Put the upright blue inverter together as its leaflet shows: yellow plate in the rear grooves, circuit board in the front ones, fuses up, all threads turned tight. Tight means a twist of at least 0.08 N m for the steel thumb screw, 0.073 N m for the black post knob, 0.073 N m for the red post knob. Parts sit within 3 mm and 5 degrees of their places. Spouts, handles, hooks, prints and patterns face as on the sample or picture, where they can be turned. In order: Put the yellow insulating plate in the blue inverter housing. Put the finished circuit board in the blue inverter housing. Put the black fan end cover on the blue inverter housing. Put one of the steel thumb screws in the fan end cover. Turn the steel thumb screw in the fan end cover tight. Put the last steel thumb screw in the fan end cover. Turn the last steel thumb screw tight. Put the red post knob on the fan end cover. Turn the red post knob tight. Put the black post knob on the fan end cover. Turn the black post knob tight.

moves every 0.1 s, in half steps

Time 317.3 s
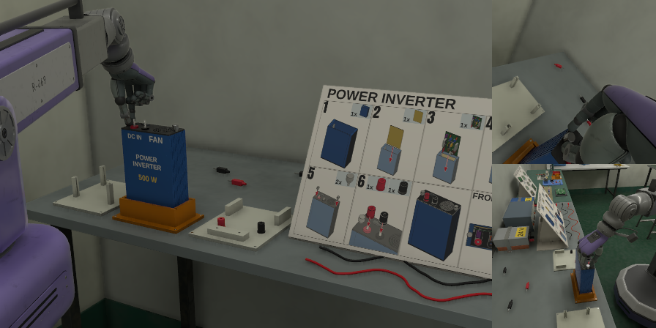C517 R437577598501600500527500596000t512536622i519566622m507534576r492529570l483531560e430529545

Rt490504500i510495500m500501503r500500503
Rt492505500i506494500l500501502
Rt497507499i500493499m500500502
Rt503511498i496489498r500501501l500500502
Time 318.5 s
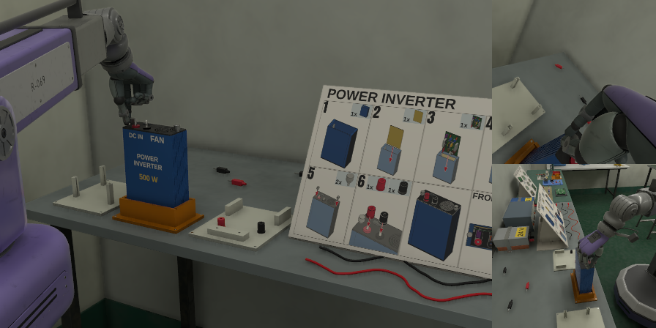C517 R436577598501600500526500596000t518543621i519555620m507535579r492530574l483531564e430529545

Ri499493498
Rt501510495
Rt498495501i498508502
Rt498492501i498511502
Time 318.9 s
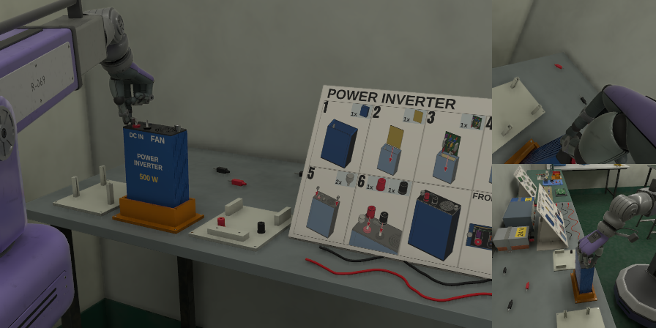C517 R437577598501600500527500596000t518542621i517558621m506535580r492530574l483531565e430529545

Rt498492501i498511501
Rt494495500i501506500
Rt490500500i507500500
Rt488504500i510497500r500500501
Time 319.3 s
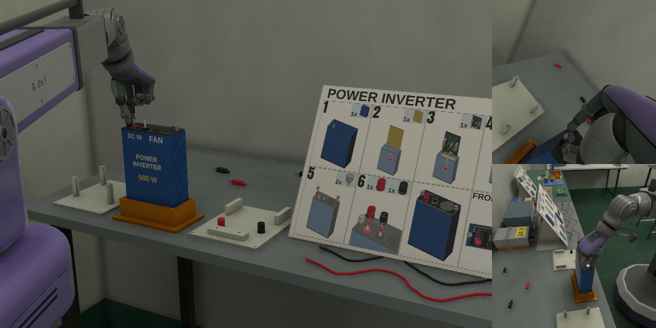C517 R437577598501600500527500596000t512536622i521565623m506535581r492530574l483531565e431529545

Rt490506500i509495500
Rt494507499i503493499
Rt500510498i498490498
Rt505514496i495488497
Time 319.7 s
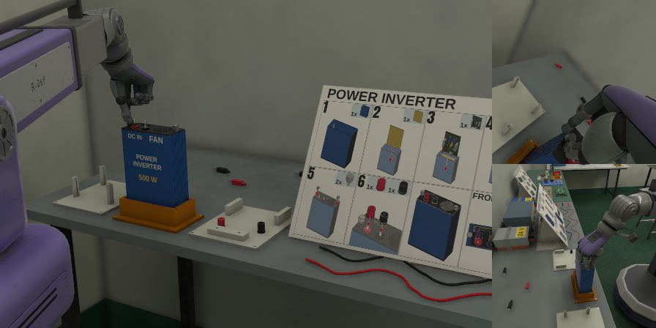C517 R437577598501600500527500596000t510539624i525556621m506537581r492530575l483531565e430529545

Rt507512497i496492498
hold
Rt506511496i497495498
Rt506512495
Rt506513494
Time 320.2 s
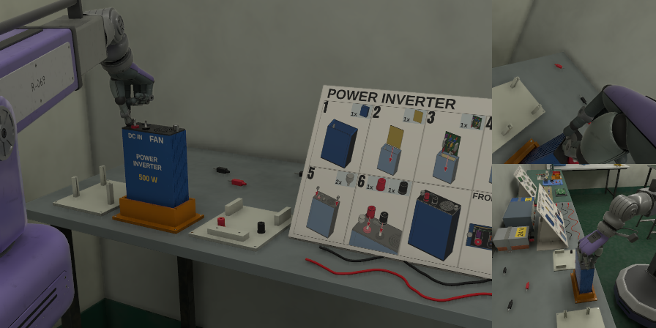C517 R436577598501600500527500596000t513539623i521556621m506536581r492530575l483531565e430529545

Rt507513494i498493497
Rt506513494i497493497
hold
Rt501510495
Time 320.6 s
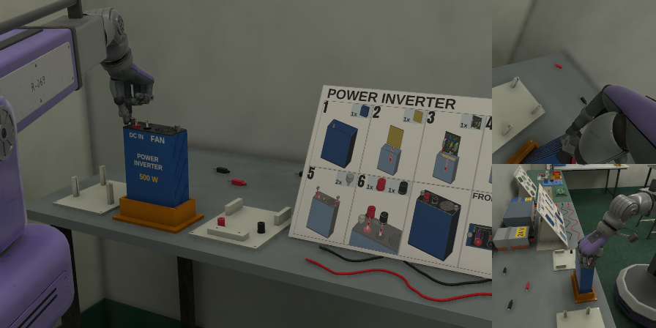C517 R437577598501600500527500596000t519544621i518555620m506535581r492530575l483531565e430529545

Rt497496501i498507502
Rt498493501i498510502
Rt498491501i498511501
Rt496494500i500506500
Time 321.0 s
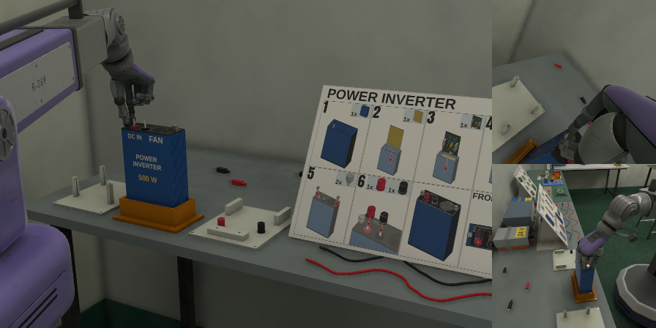C517 R437577598501600500527500596000t517536622i516565623m506535581r492530575l483531565e430529545

Rt492498500i505502500
Rt489502500i510498499
Rt489505500i510495500
Rt492507500i506494500
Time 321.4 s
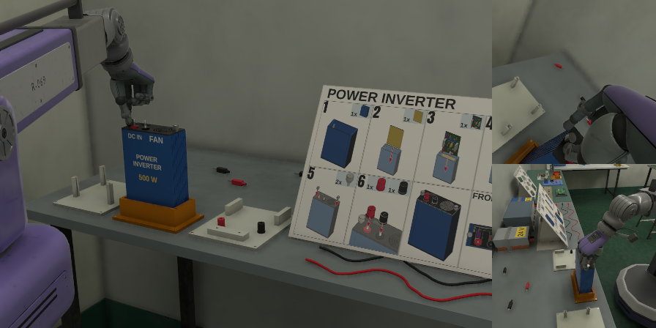C517 R437577598501600500527500596000t509537623i526563622m506535581r492530575l483531565e430529545

Rt498509499i500492499
Rt503513497i495488497
Rt506515495i495488496
Rt507511496i497494498
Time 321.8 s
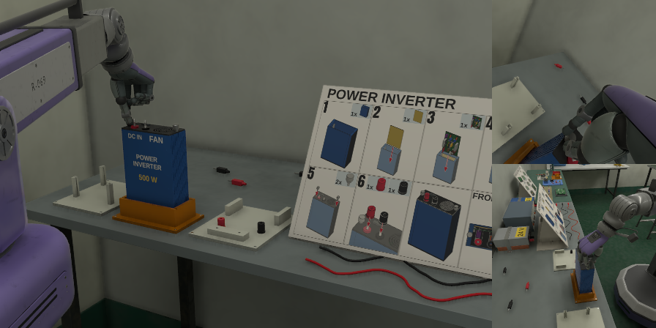C517 R437577598501600500527500596000t511540623i524555621m506537581r492530575l483531565e430529545

Rt506511496i497495498
Rt506511496i497494498
Rt506512495
Ri497493497
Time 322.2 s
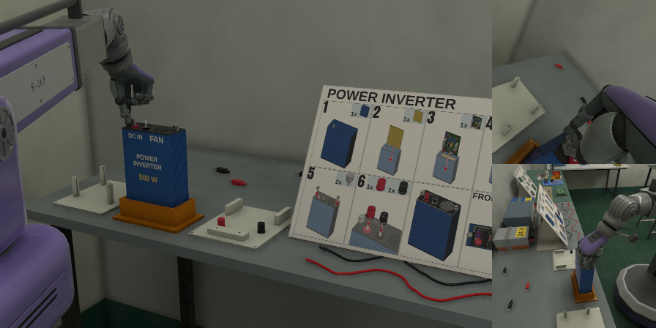C517 R436577598501600500527500596000t514541623i521557621m506536581r492530575l483531565e430529545

Rt506513494i497492497
Rt504512494i497492497
Ri499493498
hold
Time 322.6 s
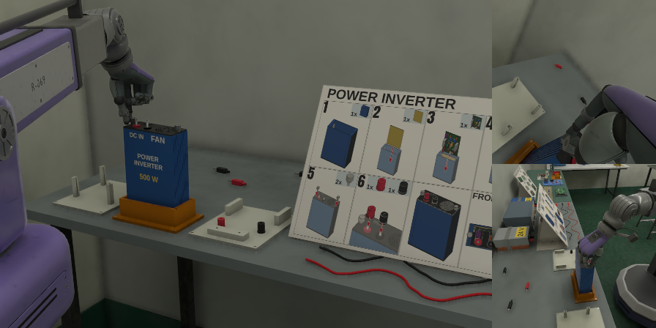C517 R437577598501600500527500596000t519544621i517555621m506535581r492530575l483531565e430529545

Rt498494501i499509502
Rt498491501i498512502
Rt497492501i498511501
Rt494496500i503505500
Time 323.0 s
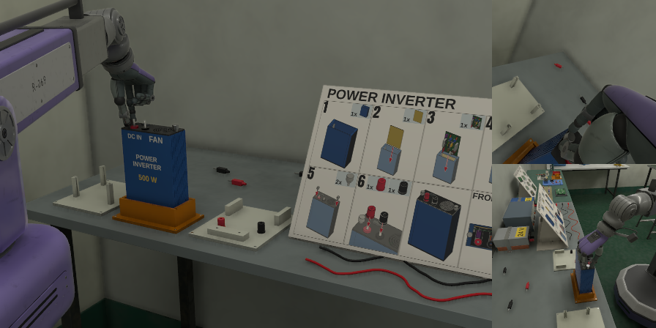C517 R437577598501600500527500596000t516536622i516565622m506535581r492530575l483531565e431529545

Rt490501500i508499500
Rt488504500i510496500
Rt491506500i508494500
Rt495507499i502493499
